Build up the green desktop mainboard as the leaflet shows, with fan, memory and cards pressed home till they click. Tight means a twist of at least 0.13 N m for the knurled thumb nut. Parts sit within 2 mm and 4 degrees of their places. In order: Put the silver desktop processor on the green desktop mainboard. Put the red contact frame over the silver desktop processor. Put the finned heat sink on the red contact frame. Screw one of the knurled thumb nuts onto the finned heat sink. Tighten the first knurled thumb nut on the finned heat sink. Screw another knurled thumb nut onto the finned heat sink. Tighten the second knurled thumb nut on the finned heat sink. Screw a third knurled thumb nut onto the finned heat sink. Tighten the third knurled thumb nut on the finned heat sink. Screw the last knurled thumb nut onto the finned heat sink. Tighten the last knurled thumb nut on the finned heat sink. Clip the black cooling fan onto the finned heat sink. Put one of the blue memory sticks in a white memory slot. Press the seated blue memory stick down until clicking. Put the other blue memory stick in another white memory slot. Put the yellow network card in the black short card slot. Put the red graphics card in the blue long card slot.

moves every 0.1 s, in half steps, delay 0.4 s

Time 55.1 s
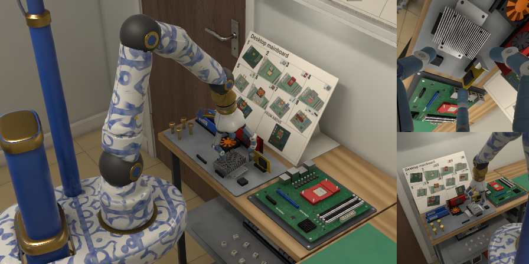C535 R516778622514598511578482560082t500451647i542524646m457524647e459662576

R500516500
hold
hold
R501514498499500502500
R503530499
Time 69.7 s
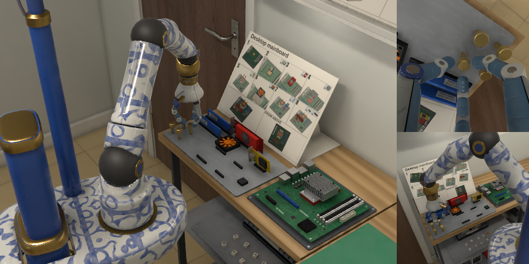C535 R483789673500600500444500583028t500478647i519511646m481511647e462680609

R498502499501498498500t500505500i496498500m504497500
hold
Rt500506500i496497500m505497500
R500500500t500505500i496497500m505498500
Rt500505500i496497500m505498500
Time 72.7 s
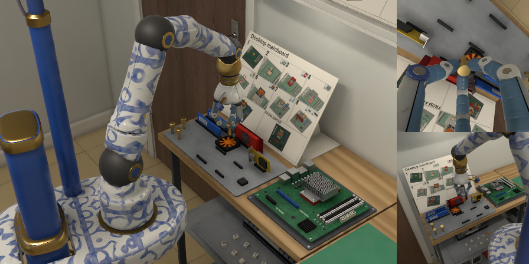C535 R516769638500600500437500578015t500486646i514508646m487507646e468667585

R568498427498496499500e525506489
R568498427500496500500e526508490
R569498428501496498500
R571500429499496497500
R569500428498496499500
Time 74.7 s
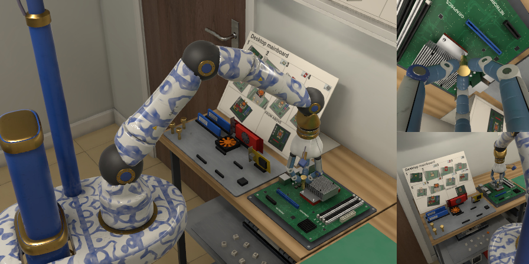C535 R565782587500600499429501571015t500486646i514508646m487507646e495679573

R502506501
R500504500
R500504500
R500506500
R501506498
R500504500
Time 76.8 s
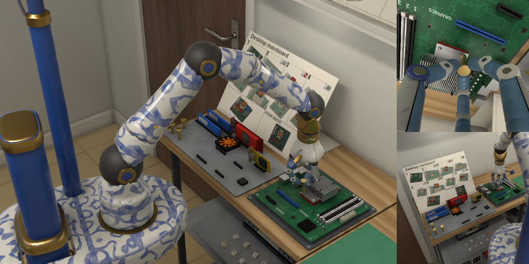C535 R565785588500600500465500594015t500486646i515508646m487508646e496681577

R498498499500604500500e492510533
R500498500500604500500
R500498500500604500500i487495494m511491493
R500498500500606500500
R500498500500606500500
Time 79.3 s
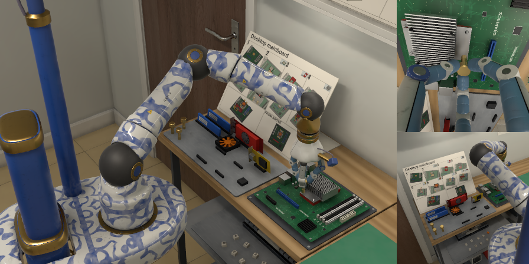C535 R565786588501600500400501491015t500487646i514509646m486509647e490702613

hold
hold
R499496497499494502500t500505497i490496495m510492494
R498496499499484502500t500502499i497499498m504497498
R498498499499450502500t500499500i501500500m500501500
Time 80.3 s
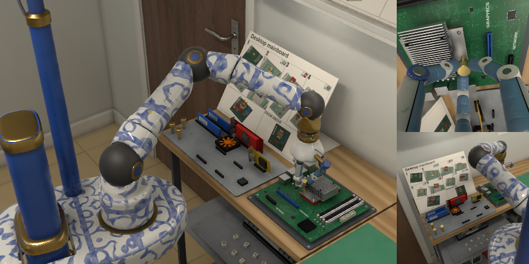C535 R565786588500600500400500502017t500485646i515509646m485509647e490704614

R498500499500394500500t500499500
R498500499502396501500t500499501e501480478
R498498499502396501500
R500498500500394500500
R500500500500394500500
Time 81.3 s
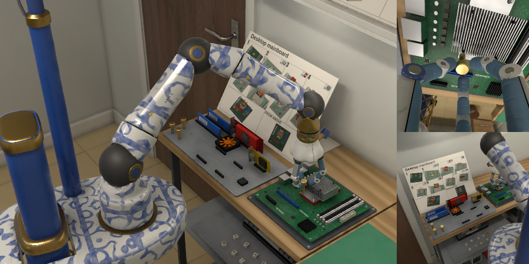C535 R565785588499600499539500408024t500481647i517510646m483511647e491690601

R500500500502394501500
R502498501502394501500
R500498500502394501500e506490476
R500500500500394500500
R499500502500396500500
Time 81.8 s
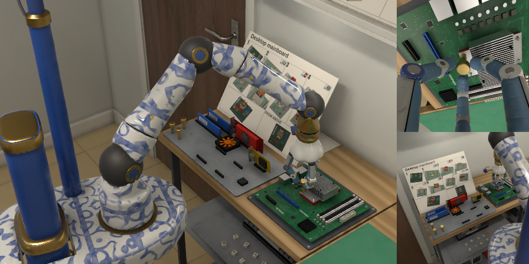C535 R565785588500600499599500483024t500480647i517510646m483510646e492686593

R500500500502396501500
R500500500502396501500
R500500500500394500500
R500498500500394500500
R500498500502396501500e505498478
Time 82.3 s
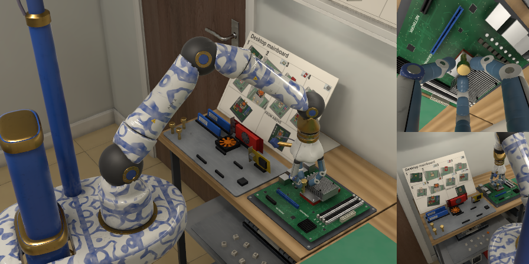C535 R565785588500600500567501574024t500480647i517510646m483510646e494683585

R499500502502396501500
R499500502502394501500
R500500500502394501500
R498500499500402500500
R498500499501440498500
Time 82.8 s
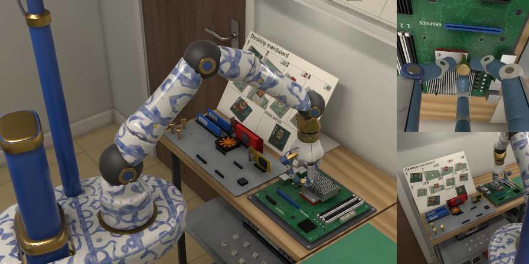C535 R565785588499600500474500597024t500480647i517510646m483510646e496681578

R499498502501478498500
R500498500500496500500
R500500500
R500500500500504500500t500503500i498499500m502499500
R501500498500514500500t500505500i496498500m504498500
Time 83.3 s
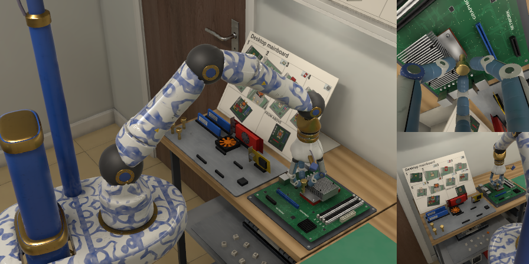C535 R565785588499600500410500543024t500480647i517510646m483510646e497681571

R501500498502528501500t500505500i496498500m504497500
R503500499500560500500t500505500i496498500m504497500
R501500498500592500500t500501499i499499499m501499499e494502528
R500500500500606500500t500504498i494497497m506496496
R500500500498608499500t500507496i489495494m511493494
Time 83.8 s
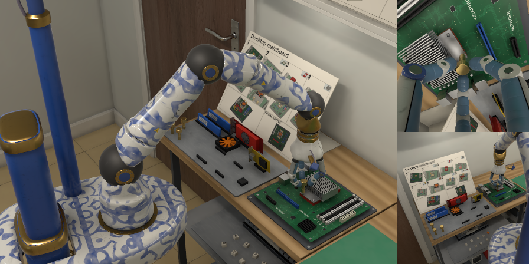C535 R565785588500600500411500546020t500482647i516509646m484509647e497681571

R501500498498608499500t500509495i487494493m512492493
R501498498500608500500
R501498498500610500500
R501498498499610502500t500508497i487495494
R501498498499608502500e493510534
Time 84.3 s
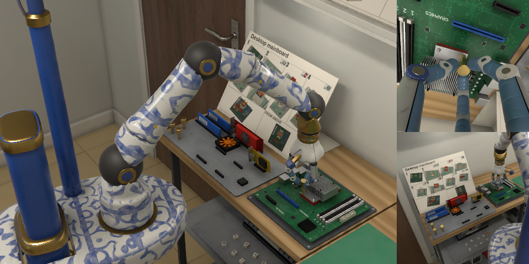C535 R565785588500600500472500596015t500485646i514507646m487509646e496681578

R503498499500608500500
R503498499498608499500
R501498498498608499500
R501498498500608500500i486497493m510493494
R502498496500608500500
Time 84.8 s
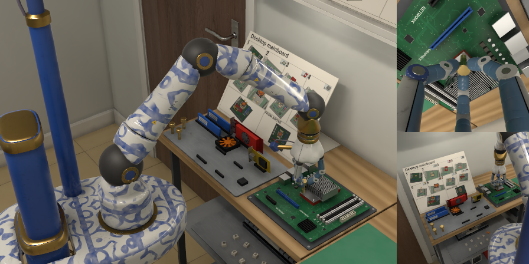C535 R565786588499600501568500573015t500486646i514507646m487508646e494683585

R503498497500608500500e496518533
R503498497497610501500
R502498496497608501500
R502498496498608499500
R502498496498608499500
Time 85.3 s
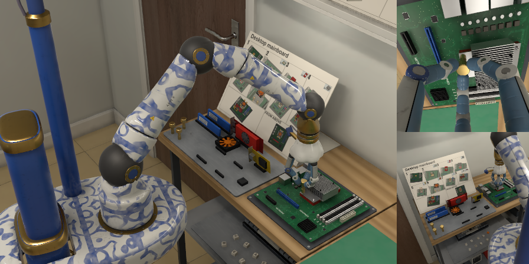C535 R565786588500600501598500480015t500485646i514507646m487508646e493686592

R502498496500610500500e495522531
R502498496500610500500
R502498496498608499500t500510495i489496495m512495494
R502496496498608499500
R502496496498610499500
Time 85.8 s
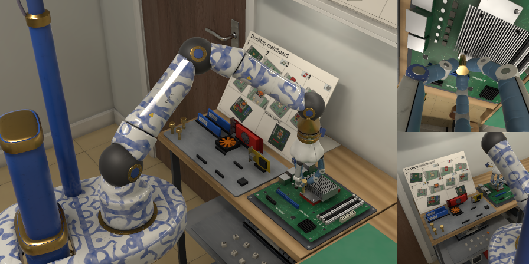C535 R565786588499600500534500406015t500485647i513507646m486507646e492691601

R502498496500608500500e499530526
R502498496500608500500
R502496496499610502500
R502496496499602502500
R502498496500562500500
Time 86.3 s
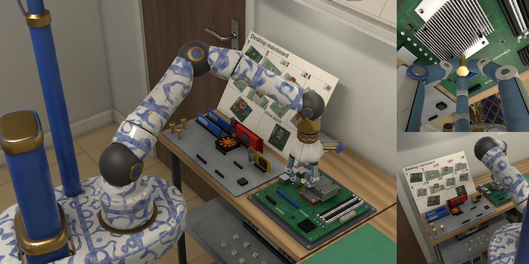C535 R565786588500600500436500423015t500485646i512508646m485507646e490697608

R501496498500522500500t500507496i490493494m514494493
hold
hold
R499496497498494499500t500505498i492494496m511494495
R498496499498484499500t500502499i497498498m504498498
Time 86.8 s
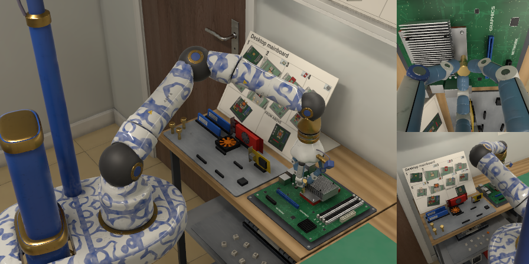C535 R565786588500600501400500500015t500487646i512509646m485509647e490703613

R498498499500450500500t500499500i501500500m500501500e497492497
R498498499500414500500i501501500m499501500
R496498498500396500500t500499500i502501500m499502500
R496500498499394502500t500498500i502501500m499502500
R498500499499394502500i502501500e503478479
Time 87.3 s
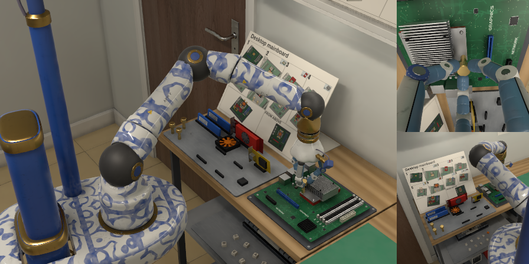C535 R565786588500600500400500497016t500486646i513509646m485509647e490703613

R498498499500394500500t500500499
R498500499500394500500
R498500499500394500500
R501498498502394501500t500501499e503480475
R499498497502394501500
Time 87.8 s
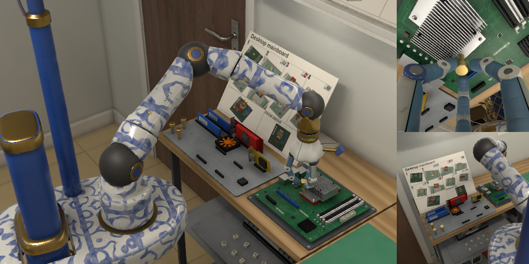C535 R565785588499600500441499419022t500482647i515511646m483511647e490697608

R499500497500394500500
R500500500500394500500
R500500500499396502500
R501500498500396500500
R501498498502394501500e505486474
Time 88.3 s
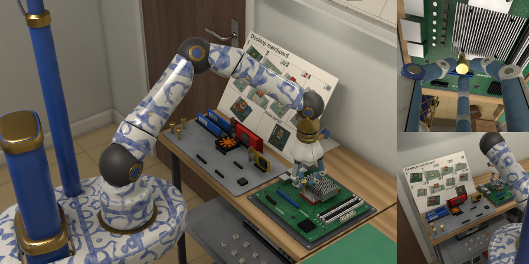C535 R564785588500600500537500407023t500481646i516511646m483511647e491691601

R500498500502394501500
R499500502500396500500
R500500500500396500500
R500498500499394502500
R500500500499394502500
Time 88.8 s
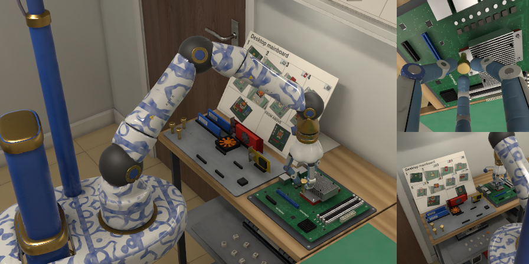C535 R565785587500600500598500481023t500482645i516511646m483511647e492686593

R502500501502394501500e506494476
R502498501502396501500t500499501
R500498500500396500500i501499500m500499499
R500500500500394500500t500498501
R500500500502394501500
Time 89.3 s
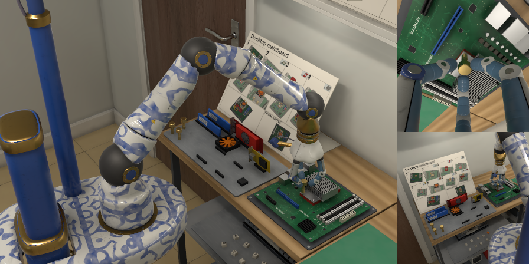C535 R565786587500600499569501573023t500482645i516511647m483511647e494683585

R499500502502396501500m499500500
R499498502500396500500
R499498502500394500500e505498480
R500500500502396501500
R500500500502402501500
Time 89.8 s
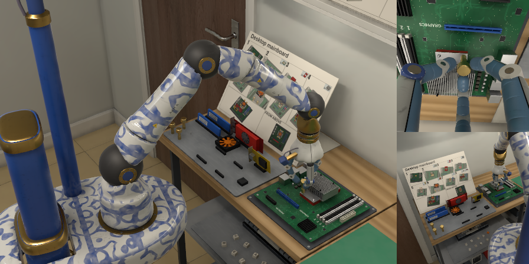C535 R565785587500600500476500597023t500481646i517510647m483510646e496681578

R500500500500438500500
hold
hold
hold
R501500498501512498500t500502500i498498500m502499500
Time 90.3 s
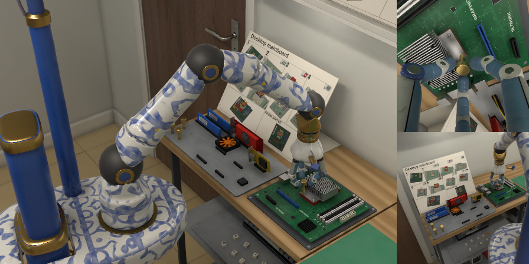C535 R565785588499600500406499535024t500480646i517510647m482510646e497681571

R501498498501528498500t500504500i496497500m504498500
R501498498501560498500t500504500
R501500498500590500500t500504500i496497500m504497500
R501500498500602500500t500504500i499500500m500499500
R501500498500604500500t500501500i497500499m502498499e492504532
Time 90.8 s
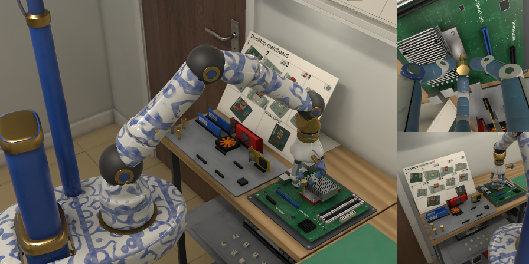C535 R565785588500600500404500529024t500481646i517510647m483510646e497681570

R500500500500604500500t500503498i491498496m507496496
R500500500500604500500t500506496i486495493m512493493
R501500498500604500500t500509495i484494492m513492493
R501498498500604500500t500508496
R503498499500604500500m511492494
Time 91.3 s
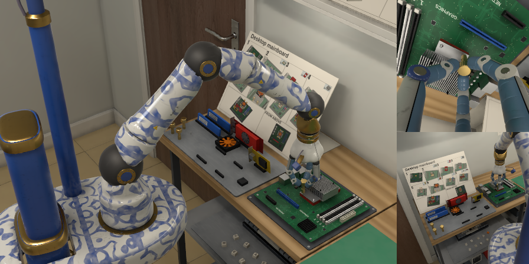C535 R565785587501600500453500588017t500486647i516507647m485510647e496681576

R503498499500604500500i485495493e494508532
R503498499500606500500
R503498497500606500500
R502498496500604500500
R502498496500604500500
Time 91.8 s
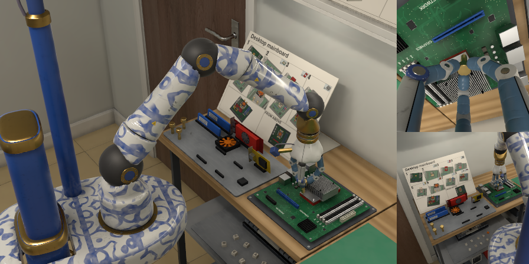C535 R565786587500600500548500588014t500486646i515507647m487509646e494682583

R502498496498604499500
R502498496498604499500e493516534
R502498496500604500500i484496492m510494495
R502498495500604500500
R502496495498606499500
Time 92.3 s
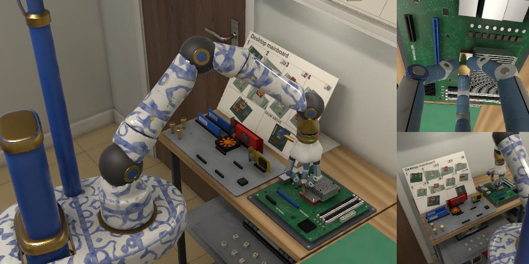C535 R565786588500600501600500508015t500486646i515506647m487508646e493685591

R502496495498604499500
R502498495500604500500e495522531
R500498496500604500500i485497493m512496494
R502496496498604499500
R501496494500606500500
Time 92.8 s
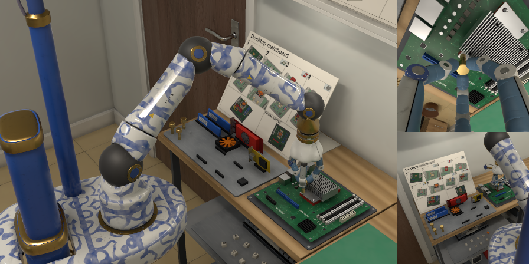C535 R565786588500600500561500421015t500485646i514506646m487507646e491689599

R500498496500606500500
R502496496500604500500e497526525
R502496496500604500500
R502496496500604500500i487495493m513496493
R500496496500604500500
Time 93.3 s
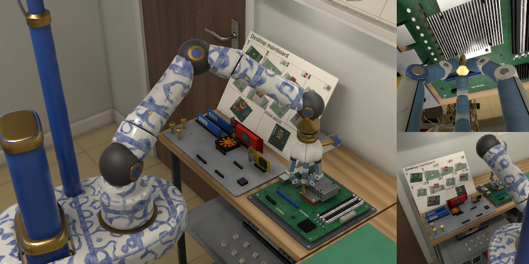C535 R565786588500600501468501405015t500485646i513506646m486507646e491695606

R500496496500598500500e500526520
R500496496500562500500
Ri488493493m515494493
hold
R501496498499500502500
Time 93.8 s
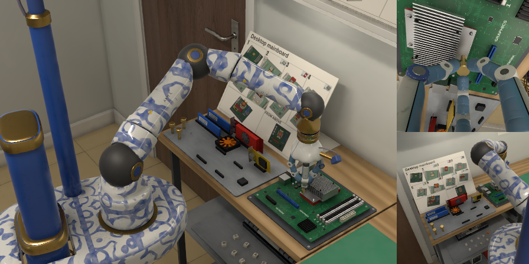C535 R565786588501600501403501474015t500486646i513508646m485509647e490701612

hold
hold
R499496497498494499500t500505498i490495495m511495495
R498496499498484499500t500502499i497498498m504498498
R498496499499450502500t500499500i501500500m500501500
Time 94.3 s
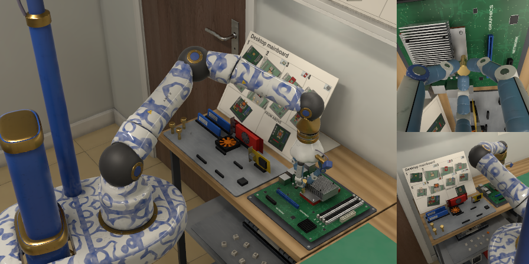C535 R565786588500600501400500502015t500486646i513508647m486509647e490704614

R498498499499414502500i501501500m499501500
R496498498500396500500t500499500i502501500m499502500e499476482
R496500498500394500500t500498500i502501500m499502500
R498500499500396500500t500498499i502501500m498501500
R498500499500394500500i502501500m499501500
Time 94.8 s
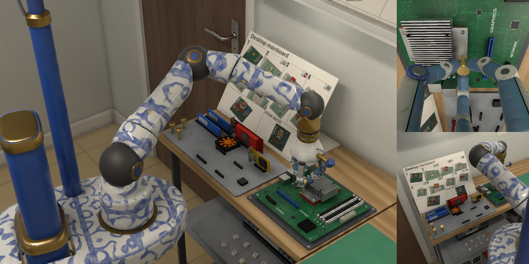C535 R565785588500600500401500485017t500485646i514508647m484509647e490702613

R498498499500394500500
R498498499499394502500e504480477
R498500499499394502500
R500500500502394501500t500501500
R499500497502396501500
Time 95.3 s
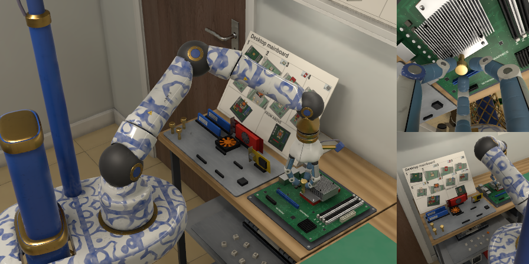C535 R565785588500600500459500409023t500481646i516509647m482511647e490695607

R501498498500396500500t500501500e504482476
R500498500500394500500
R500500500500394500500
R500500500502396501500m500499500
R500500500501396503500e505490474
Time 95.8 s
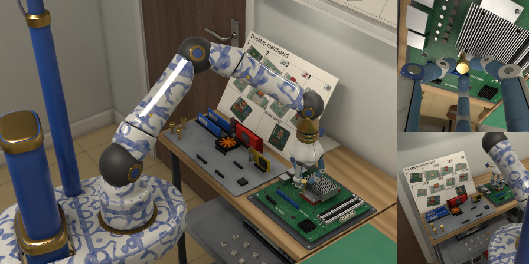C535 R564785587500600500555500416024t500481646i517510647m483512647e491689599

R500498500500394500500
R500500500500394500500
R501498498500394500500t500499500
R502500501500394500500
R502500501500396500500
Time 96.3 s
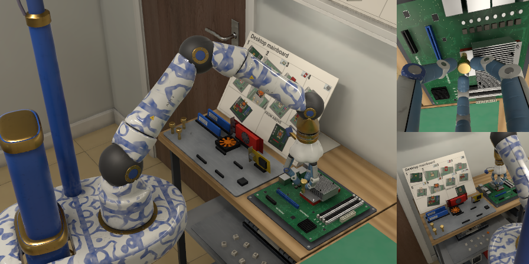C535 R565785587500600500600500500023t500482646i517510647m482511647e493685592

R500498500499396502500e505496478
R500500500499394502500
R499500502502394501500t500499501
R500498500502394501500
R500498500500396500500
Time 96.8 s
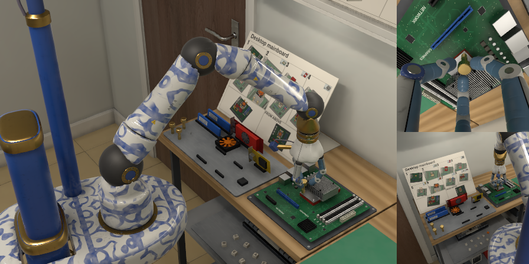C535 R565785587500600500553500585024t500481646i517510647m482511647e494682583

R501500503500396500500e505498480
R499500502502394501500
R499500502502394501500
R500500500500402500500
R500500500500440500500
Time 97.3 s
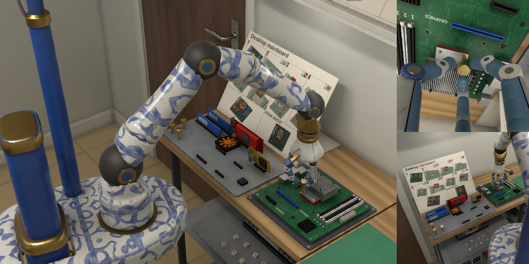C535 R565785587500600499458500591025t500480647i517510647m482511647e496681576

R498500499500480500500
hold
hold
R502498501501512498500t500503500i497498500m503498500
R504498500501528498500t500505500i495497500m505496500
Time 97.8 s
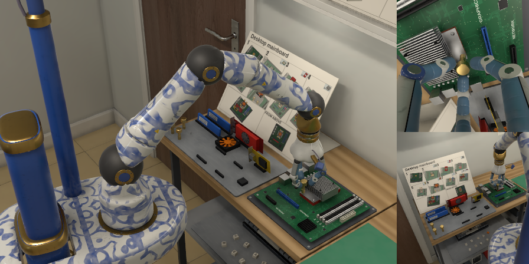C535 R565785588500600499404500527025t500480647i517510647m482511647e497681570

R503500499500560500500t500505500m505496500
R500500500500590500500t500505500m506497500
R500500500500602500500i499500499m501499499e493500530
R501500498500604500500t500504498i492497497m507495496
R501500498500604500500t500507496i487494494m511492493
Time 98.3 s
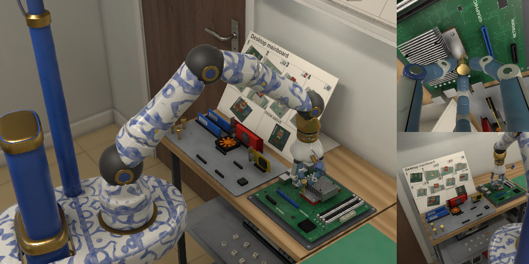C535 R565785588501600500406501535020t500483647i515509647m485509647e497681571

R500500500500604500500t500510494i484492491m514490491
R501500498500604500500t500509495i484493492
R501498498500604500500m513491492e492508532
R501498498500604500500i485494493
R501498498500606500500
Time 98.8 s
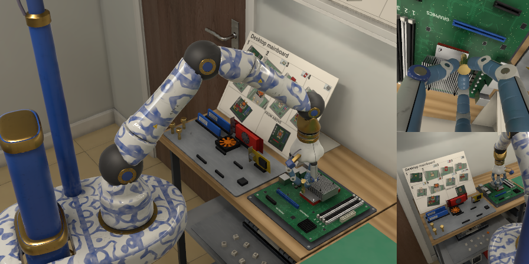C535 R565785588500600500472500596015t500486647i515507647m487509647e496681577

R501498498500604500500
R501498498500604500500
R501498498500604500500
R502498496498604499500e494512532
R502498496498604499500
